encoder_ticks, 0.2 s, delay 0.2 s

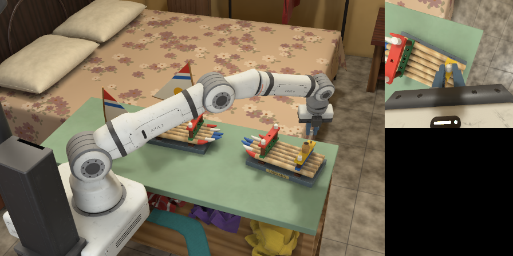R joints 41 69 39 14 67 -72, 679 -466 147, 22 11 -97, 44 -90 0, 15. Torso joints 568. Camera -648 -779 1154, 69 42 -59, 48 -87 -6
2510,2837,2489,2207,2809,1232,15,568

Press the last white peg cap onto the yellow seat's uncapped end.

2512,2851,2466,2208,2815,1232,0,568
